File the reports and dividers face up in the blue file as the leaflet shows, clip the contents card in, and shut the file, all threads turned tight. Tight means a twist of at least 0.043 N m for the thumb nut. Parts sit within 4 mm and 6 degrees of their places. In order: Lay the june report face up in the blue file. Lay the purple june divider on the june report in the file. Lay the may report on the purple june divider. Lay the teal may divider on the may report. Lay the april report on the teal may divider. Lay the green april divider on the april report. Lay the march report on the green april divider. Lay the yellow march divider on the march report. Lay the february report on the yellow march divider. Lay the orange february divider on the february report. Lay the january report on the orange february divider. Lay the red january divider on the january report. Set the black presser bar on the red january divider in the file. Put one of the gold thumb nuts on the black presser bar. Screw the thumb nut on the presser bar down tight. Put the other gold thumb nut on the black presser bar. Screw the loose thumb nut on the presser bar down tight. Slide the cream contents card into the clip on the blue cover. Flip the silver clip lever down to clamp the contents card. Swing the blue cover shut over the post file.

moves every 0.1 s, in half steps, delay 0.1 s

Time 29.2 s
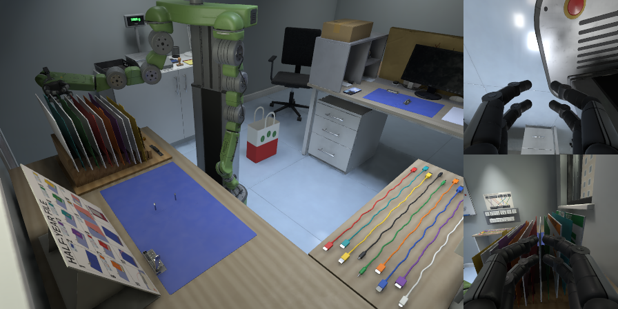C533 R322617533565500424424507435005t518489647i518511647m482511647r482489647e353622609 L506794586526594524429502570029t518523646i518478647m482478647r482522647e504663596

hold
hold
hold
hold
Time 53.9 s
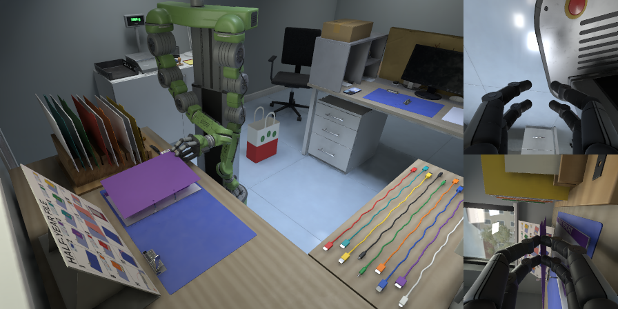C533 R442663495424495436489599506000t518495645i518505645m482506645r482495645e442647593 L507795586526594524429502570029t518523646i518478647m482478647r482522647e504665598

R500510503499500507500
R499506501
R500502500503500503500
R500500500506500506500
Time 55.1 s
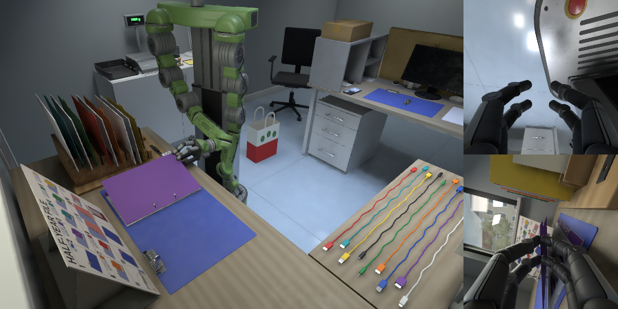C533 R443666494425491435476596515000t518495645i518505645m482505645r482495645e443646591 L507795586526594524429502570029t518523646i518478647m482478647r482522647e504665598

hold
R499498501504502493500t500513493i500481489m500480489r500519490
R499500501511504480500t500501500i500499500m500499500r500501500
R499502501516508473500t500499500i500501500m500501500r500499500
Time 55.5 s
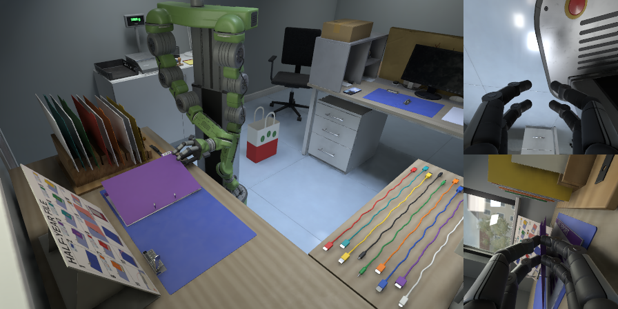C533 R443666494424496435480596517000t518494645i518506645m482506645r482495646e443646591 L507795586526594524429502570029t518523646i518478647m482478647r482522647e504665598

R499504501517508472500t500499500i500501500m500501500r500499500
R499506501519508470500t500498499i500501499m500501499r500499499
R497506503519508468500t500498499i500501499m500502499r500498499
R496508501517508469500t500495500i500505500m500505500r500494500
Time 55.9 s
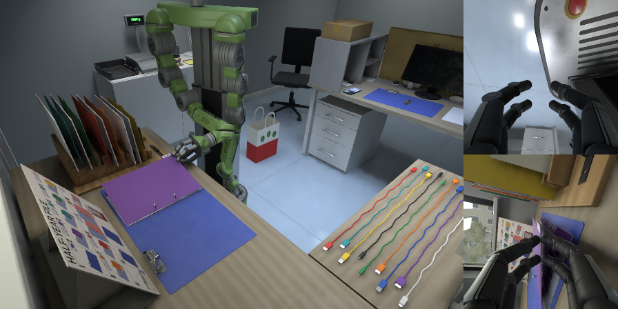C533 R443668495422520441502595530000t518492646i518509646m482508646r482492646e443644591 L507795586526594524429502570029t518523646i518478647m482478647r482522647e504665598

R496510501519508470500t500495501i500506501m500506501r500493501
R496506501514506477500t500495501i500508501r500494501
R499502501507504487500t500496501i500506501
R501502504m500502500
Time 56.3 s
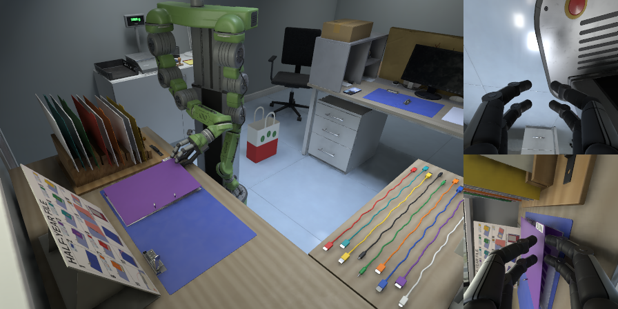C533 R442670495425541448521589540013t518487646i518516647m482514646r482486646e442641589 L507795586526594524429502570029t518523646i518478647m482478647r482522647e504665598

R508498509i500501500
R514496514i500499500m500501500
R520494520i500498499
R518492518i500498500
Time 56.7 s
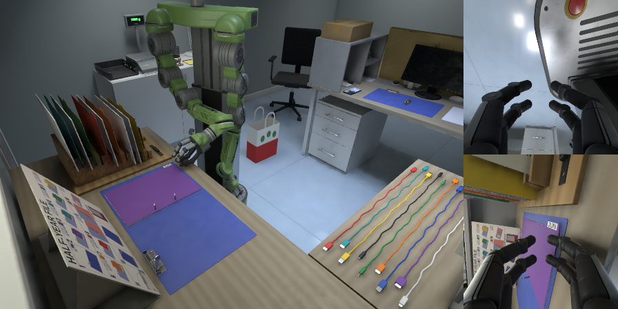C533 R445670497425542448522589540017t518485647i518518647m482515646r482485646e443641589 L507795586526594524429502570029t518523646i518478647m482478647r482522647e504665598

R508494511i500498500
R501498504
hold
hold
R480474491496494507500
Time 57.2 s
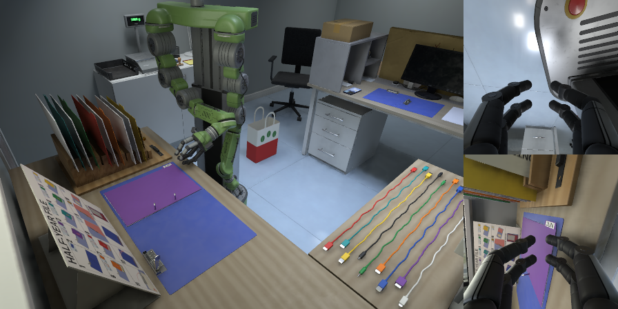C533 R447669498425542448522589540015t518485647i518516647m482515646r482485646e444641590 L507795586526594524429502570029t518523646i518478647m482478647r482522647e504665598

R461450480491490514500
R446432471489486520500
R442422467487484524500
R444414469486484525500
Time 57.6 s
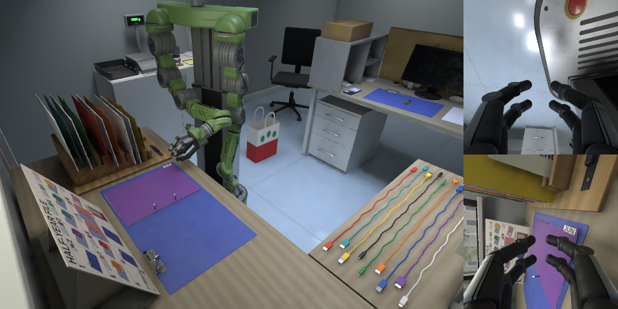C533 R440660494426533442511592537015t518485647i518516647m482515646r482485646e440643592 L507795586526594524429502570029t518523646i518478647m482478647r482522647e504665598

R446412469484484527500
R448410470484482527500
R451410473483482528500t500503500i500497500m500498500r500502500e467506515
R455406474483482528500t500504499i500494498m500495499r500505499
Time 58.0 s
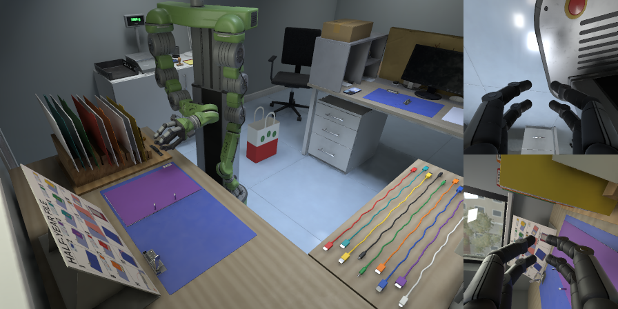C533 R429641487429513430490596528015t518485647i518515647m482515646r482485646e432646595 L507795586526594524429502570029t518523646i518478647m482478647r482522647e504665598

R458406474483482528500t500512495i500483493m500483493r500517493
R461406477484480530500t500502499i500496499m500497499r500503499
R463406483483480531500t500498502i500503502m500503502r500497502
R468406487481480530500t500495503m500506503r500494503
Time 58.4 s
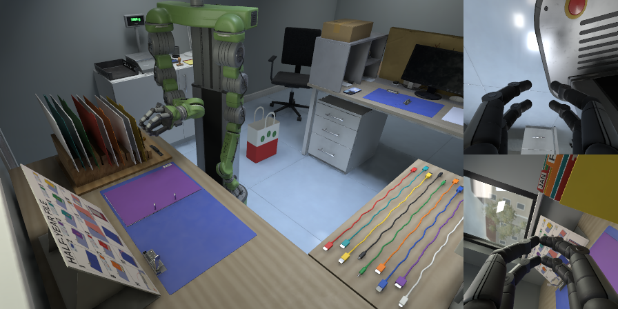C533 R420621480439490421467593514000t518492644i518506643m482507643r482494644e426646597 L507795586526594524429502570029t518523646i518478647m482478647r482522647e504665597

R472408489483480528500
R476410490483480528500
R480414494484480530500
R482416498483480531500
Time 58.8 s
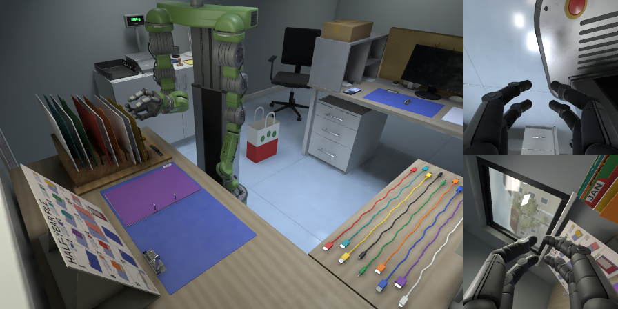C533 R414600477455469416447585497009t518487647i518512647m482512646r482488647e420647598 L507795586526594524429502570029t518523646i518478647m482478647r482522647e504665597

R483420503483480531500
R486422506483480528500
R489426508483480528500
R487434513487480530500
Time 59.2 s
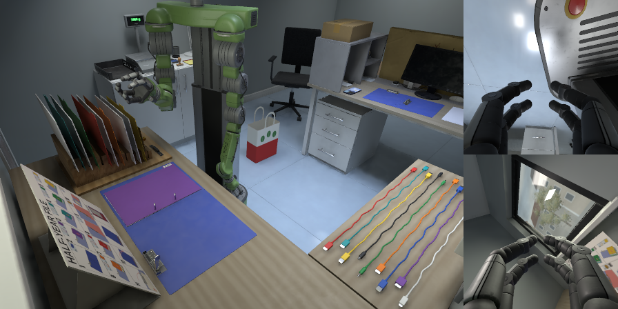C533 R411582477476452416432570479009t518487647i518512647m482512646r482488647e415646598 L507795586526594524429502570029t518523646i518478647m482478647r482522647e504665597

R484442518491478531500t500502500i500499500m500499500r500501500
R479454524496478533500t500505498i500494498m500495498r500505498
R473466527500478531500t500502500i500499500m500499500r500501500
R466482531505480531500
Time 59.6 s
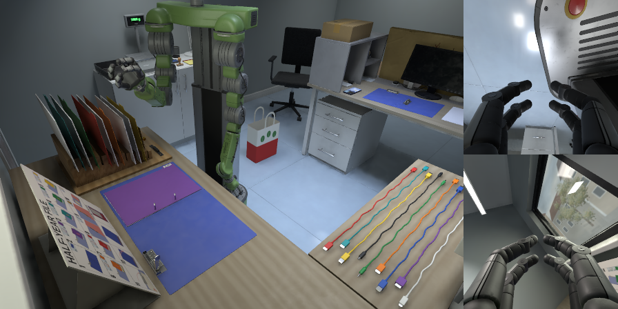C533 R409570480501443418423552464006t518489647i518511647m482511646r482489646e409641600 L507795586526594524429502570029t518523646i518478647m482478647r482522647e504665597

R460496534511482531500m500501501r500499501
R457504534514482531500e470482515
R455508536515482533500e466496503
R447516546515482533500
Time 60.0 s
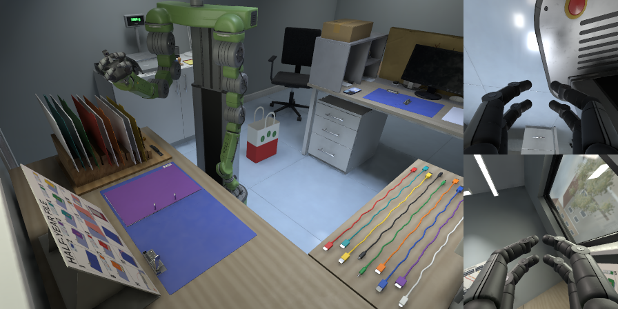C533 R401568486524452416418537455005t518489647i518511647m482511646r482489647e403634605 L506795586526594524429502570029t518523646i518478647m482478647r482522647e504665597

R440522556514482531500
R436528566514486528500e463502508
R432532573514488526500e465504513
R432536576513490521500e469502520
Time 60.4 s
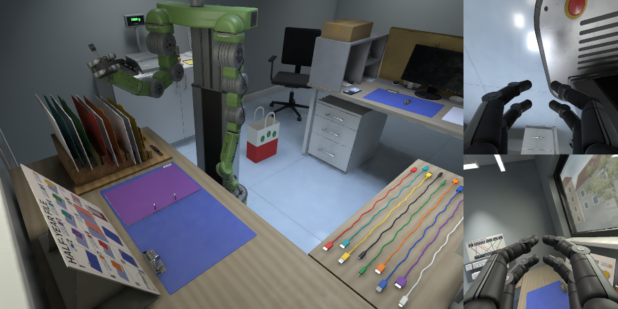C533 R389574498543469415417524449005t518489647i518511647m482511646r482489647e396634607 L506795586526594524429502570029t518523646i518478647m482478647r482522647e504665598

R433534577510494518500e474500522
R436534577507496516500e479504524
R436536577507496513500
R436536577506498511500
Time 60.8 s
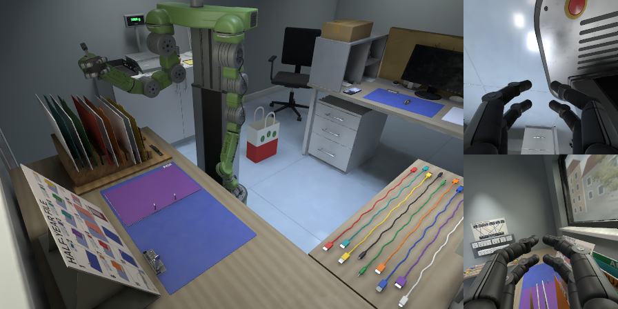C533 R374582514550482415417516447005t518489647i518511647m482511646r482489647e390634612 L506795586526594524429502570029t518523646i518478647m482478647r482522647e505665598

R436536577506498511500
R436536577506498511500
R436536577506498511500
R437540576506496511500
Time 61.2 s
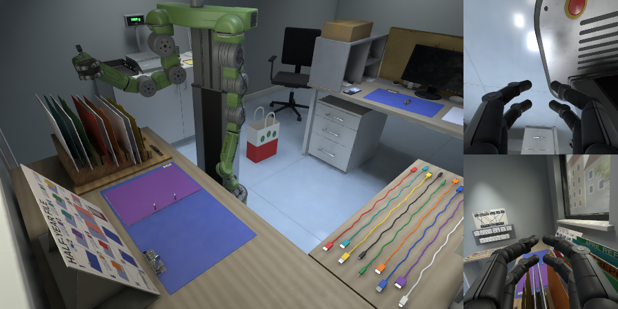C533 R360590531552491415416512448005t518489647i518511647m482511646r482489647e385635617 L506795586526594524429502570029t518523646i518478647m482478647r482522647e505665598

R440546573506496511500
R452564562504492510500
R466580548504490507500
R486596525501486504500
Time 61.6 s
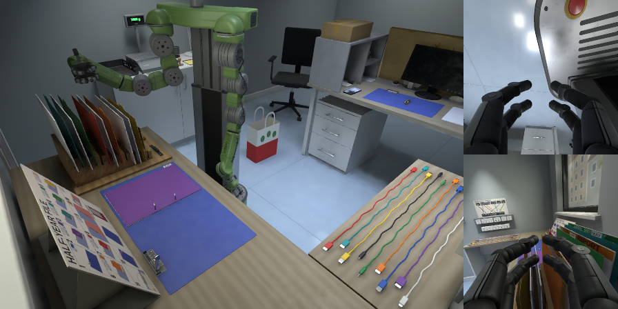C533 R347601547554498416416508446005t518489647i518511647m482511646r482489647e379635621 L506795586526594524429502570029t518523646i518478647m482478647r482522647e505665598

R504600507500484503500
R514588497499486501500
R517570494500488500500
R513540496
